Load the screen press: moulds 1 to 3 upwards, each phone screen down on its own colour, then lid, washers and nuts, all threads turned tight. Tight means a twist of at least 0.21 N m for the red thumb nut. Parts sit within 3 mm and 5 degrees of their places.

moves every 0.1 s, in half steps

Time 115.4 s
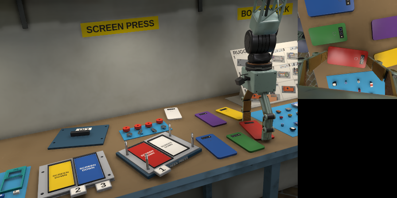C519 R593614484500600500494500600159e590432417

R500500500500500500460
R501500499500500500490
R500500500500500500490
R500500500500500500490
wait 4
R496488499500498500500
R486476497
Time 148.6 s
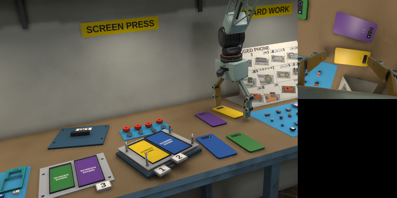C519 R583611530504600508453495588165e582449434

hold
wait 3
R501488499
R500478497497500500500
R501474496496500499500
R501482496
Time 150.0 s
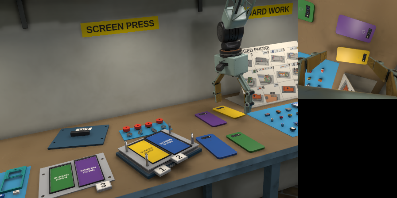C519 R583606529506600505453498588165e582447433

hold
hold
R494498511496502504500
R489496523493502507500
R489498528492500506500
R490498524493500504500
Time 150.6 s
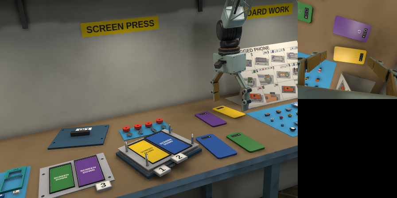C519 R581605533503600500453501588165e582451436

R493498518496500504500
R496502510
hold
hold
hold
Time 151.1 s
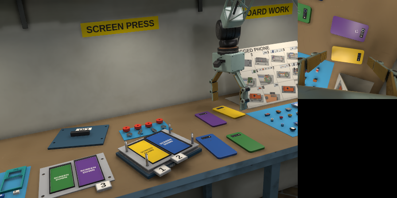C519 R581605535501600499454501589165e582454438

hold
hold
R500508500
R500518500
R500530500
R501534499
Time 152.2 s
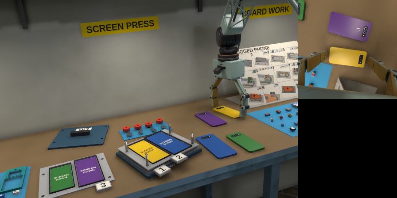C519 R581613534501600499454501589165e582458441

R500498500501500501460
R500500500500500500460
R500500500500500500460
R499502501500500500460
R500504500500500500490
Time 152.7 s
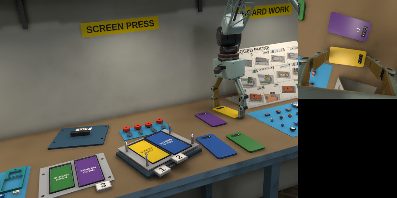C519 R581612534500600500454500589149e583457440

R500504500500500500490
R500504500500500500490
hold
hold
hold
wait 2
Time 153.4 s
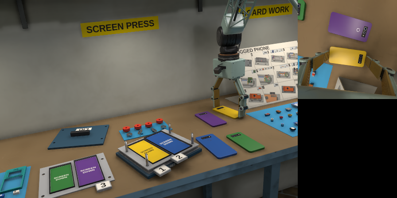C519 R581612534500600500453500588148e583457440

hold
hold
R496492496
R486480489
R465468470
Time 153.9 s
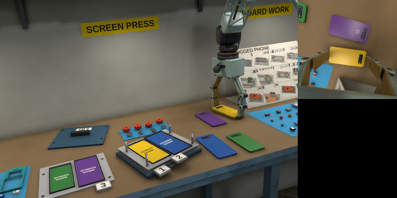C519 R579610533500600500454500589148e582455439

R443462449499498499500
R428462434499496499500
R419464425497494500500
R417472422
R417474422496496501500
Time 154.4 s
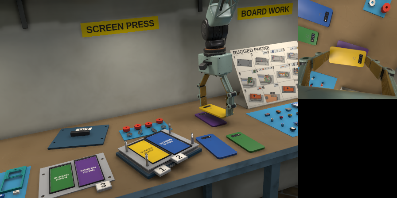C519 R560602515501600501451500587148e572442427

R415476421496496501500
R415476421496496501500
R415478421496496501500
R415478424496496501500
R414476422496496501500
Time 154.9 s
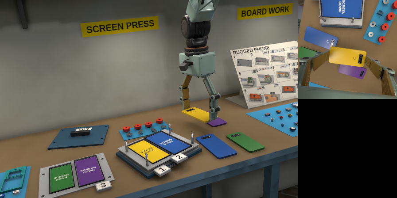C519 R538596495502600501448500585148e560431413

R414476422496496501500
R415480421496496501500
R414484422497496503500
R414488419497496503500
R414492419497496503500
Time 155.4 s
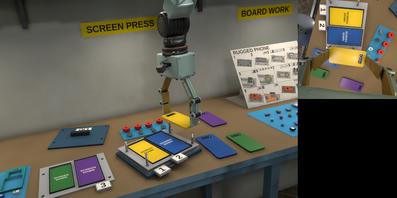C519 R516592475502600501445500584148e548423400

R412502421496494501500
R414512422
R415522424496496501500
R419528425497496503500
R428530434
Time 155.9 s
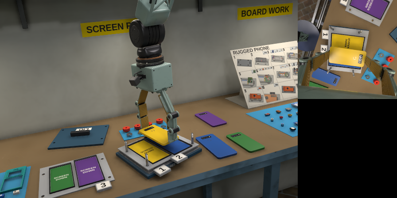C519 R495597455502600501442501581148e535422391

R442528445496498504500
R458520463496498504500
R475512477497498503500
R486506489
hold
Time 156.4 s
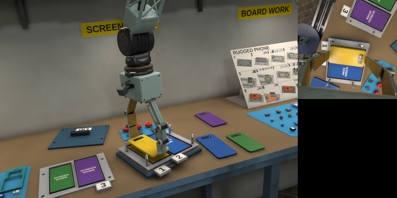C519 R487601448501600500441501581148e529423389

R497502500
R500500500
hold
hold
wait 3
R500506500
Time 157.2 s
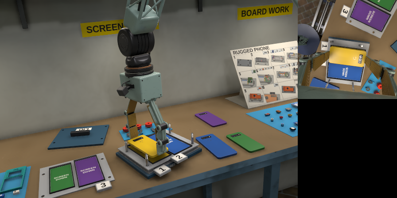C519 R487601448501600499441501581148e528423389

R500512500500498500500
R500516500
R501512499
R501510499
R500510500
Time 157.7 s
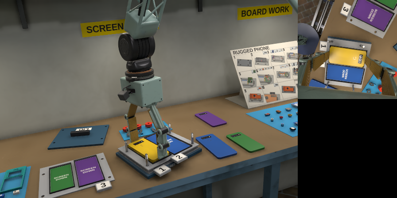C519 R487604448501600499440501580148e527425391

hold
R500502500
hold
hold
R500502500499500499510
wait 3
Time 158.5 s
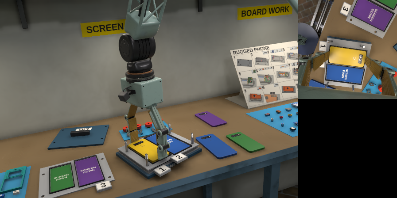C519 R487605448500600500440500580148e527425391

hold
hold
hold
hold
hold
hold
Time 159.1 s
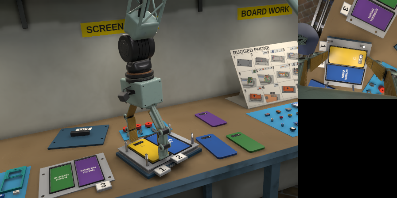C519 R487605448501600499440501580158e527425391

R504488501500500500517
R514478503500502500500
R540472508500506500500
R566474513500510500500
R589472518500514500500
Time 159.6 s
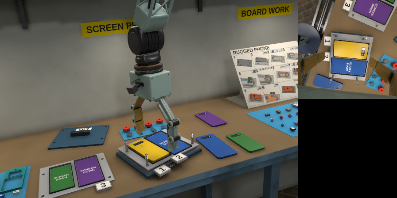C519 R497600450500600500444501583175e533422390

R600470518500516500500
R606472521500518500500
R609480521499518499500
R610490523499516496500
R609506521499516496500
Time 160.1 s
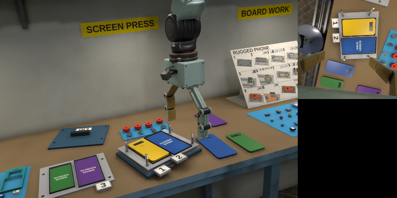C519 R524594455499600499457500590175e551416390

R603524518501516496500
R595542518501516496500
R578548516500512494500
R561546513500510494500
R541532507501506496500
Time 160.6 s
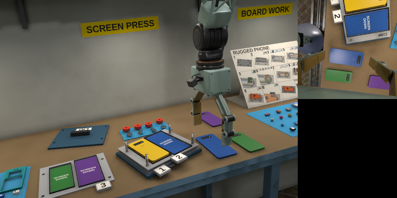C519 R544604459499600499468501595175e561419399

R524520504
R513510501
R506506500
hold
R500502500500502500500
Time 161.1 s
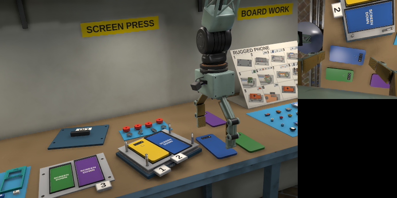C519 R547606459500600499468501595175e562421401

hold
hold
hold
R500508500
R500518500
R501530499
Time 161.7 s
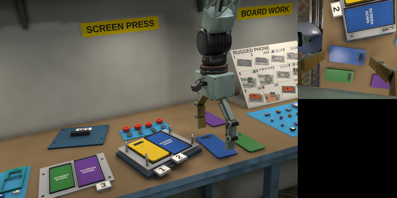C519 R547608459500600499469501595175e562422402

R501534499
R501528499
R500518500
hold
hold
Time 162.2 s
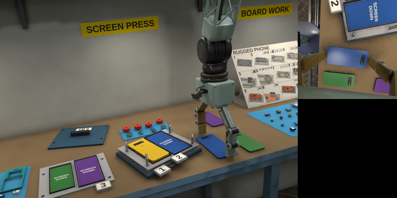C519 R547614459500600499469501595175e561425406

hold
R501500501501502499460
R501500501501502499460
R500500500500500500460
R500500500500498500460
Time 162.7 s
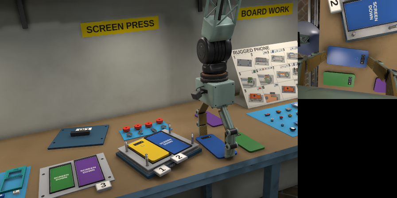C519 R547614459500600500470500595163e560425406

R500500500500500500490
R500500500500500500490
R500502500500500500490
hold
hold
hold
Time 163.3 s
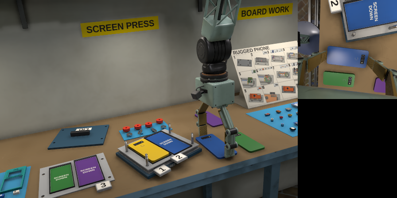C519 R547614459501600500469501595163e560425406

hold
hold
hold
hold
R499488501
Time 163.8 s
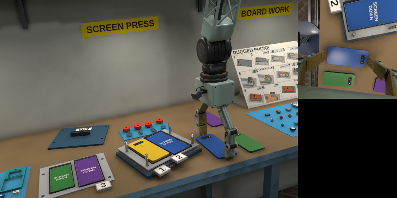C519 R547614459501600500470501595163e560425406

R493472501500498500500
R482444501500496500500
R469422500500494500500
R456412499500490500500
R445420501499488501500
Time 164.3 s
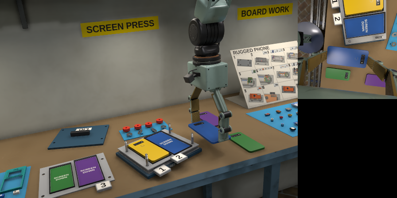C519 R540597459501600501464500593163e560417395

R428448504497484500500
R411474504499482501500
R397494504499478501500
R393500503500476503500
R398506503500478503500
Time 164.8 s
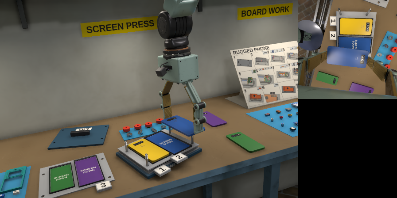C519 R516592460502600499448502585163e548417391

R414512501501482504500
R439530501500486506500
R463546500500492506500
R482546501
R494530500
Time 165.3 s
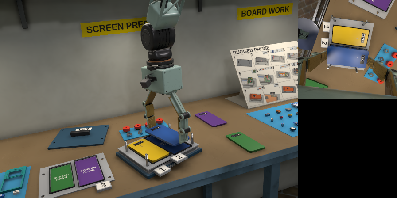C519 R504600461501600499441501581163e539423396

R500516500
R500510500
R500504500500498500500
hold
R500498500500500500500
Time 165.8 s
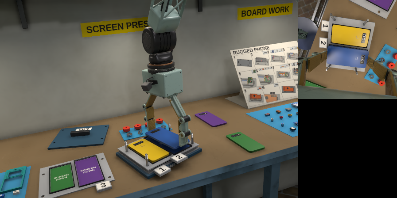C519 R504602461500600499440501580163e538425397

R500498500
hold
hold
hold
R500504500
R503510500500502500500
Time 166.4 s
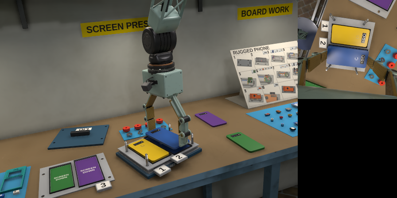C519 R504603461500600499441501581163e538425397

R503514500
R503514500500502500500
R500512500
R500510500
hold
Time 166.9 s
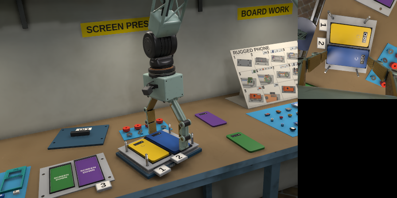C519 R504606461500600500442501581163e537426399

R500502500
hold
hold
R500500500500500500510
hold
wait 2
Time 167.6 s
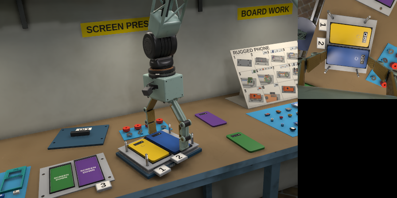C519 R504606461500600500442501581171e537427399

hold
hold
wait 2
R496490499500504500503
R489480494500508500500
R467472487500522500500
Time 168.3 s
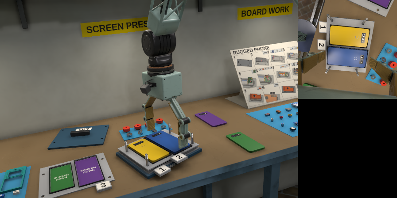C519 R503604460500600500445500584176e537426398

R445470479500538500500
R422468470499552499500
R408466465500562500500
R401476460500566500500
R401486458500566500500
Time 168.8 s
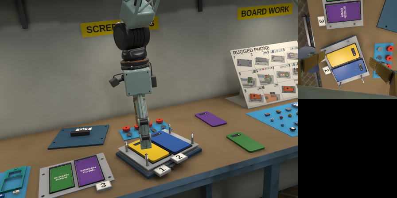C519 R482596451501600500494500600176e528423389

R398496460499566501500
R400500459499568501500
R401504460500568503500
R401508460500566503500
R400518462499566504500
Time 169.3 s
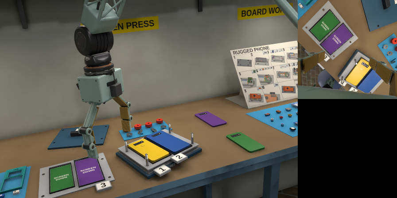C519 R456597441502600500552499585176e514427383

R400528459499568504500
R404534460500566503500
R409536463500560503500
R422534470500550503500
R438528477500542506500
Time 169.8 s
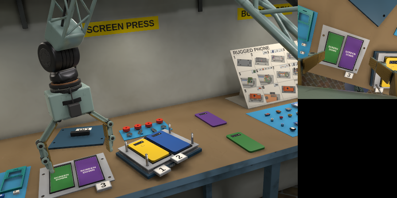C519 R433605432503600500588498547176e497436380

R458518483500530506500
R475512489499518504500
R487508496500508503500
R493504499500504503500
hold
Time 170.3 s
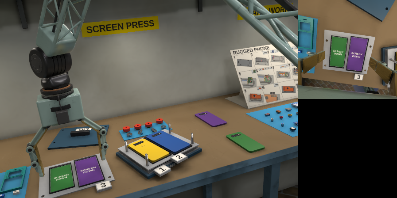C519 R428607430501600500594499535176e493439380

hold
hold
hold
hold
R500508500
R501518501
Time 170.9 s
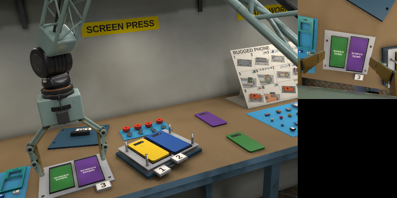C519 R428607430500600500594500535176e493439380

R501528501
R503532500
R503526500
R501516501
R500506500
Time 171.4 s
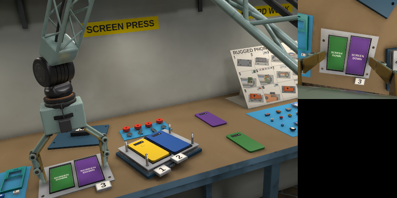C519 R428614430500600499594500535176e491442382

hold
R500500500
R500498500500500500460
R500500500500500500460
R500500500500500500460
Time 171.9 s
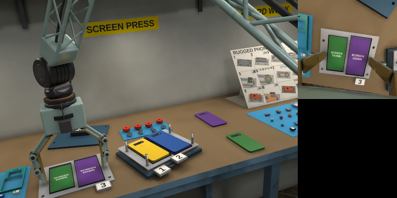C519 R428614430500600499594500535171e491443382

R500500500500500500460
R500502500500500500490
R500502500500500500490
R500502500500500500490
hold
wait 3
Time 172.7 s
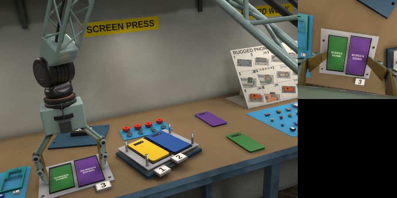C519 R428614430500600500594500535162e491442382

R504488501
R513470504500498500500
R530442510500496500500
R547422516500494500500
R564414518499492499500
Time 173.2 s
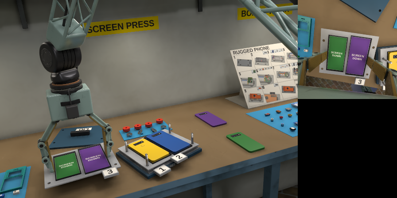C519 R435602432499600500592501538161e498435380

R578418521499490499500
R593446525500488497500
R606472530499488496500
R612492533499486496500
R616496534499486496500
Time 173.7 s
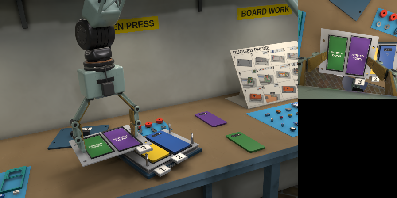C519 R461592439499600499587501549161e516424380

R615500533500486497500
R612502533501486496500
R602500528501488496500
R588498525501490496500
R562504517500492494500
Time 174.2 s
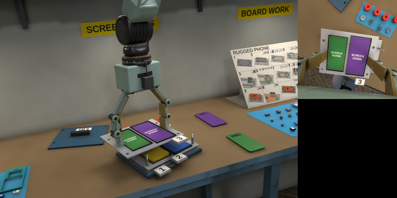C519 R486592447499600500581501558161e531419384

R538508510
R517510506501498496500
R508506503
hold
hold
hold
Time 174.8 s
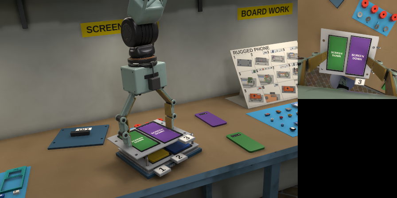C519 R490594448501600500581500559161e533419385

hold
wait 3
R510500507
R520500514
R528500520
R530500521
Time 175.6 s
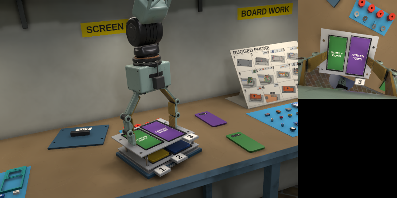C519 R494594451500600500580500559161e535419387

R523502517
R514502511
R507506507
R504508504
R501512501
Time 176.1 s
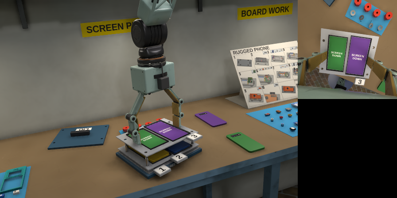C519 R497596453500600500581500559161e536420389

R501514499
R501526499
R500534500
R500532500
R499522499
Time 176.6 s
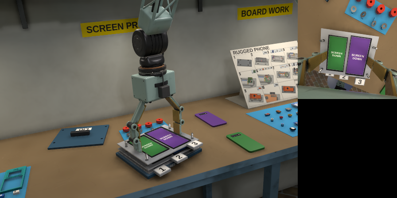C519 R497603453501600500581500559161e534424393

R501512499
R500506500
hold
hold
R500502500500500500510
hold
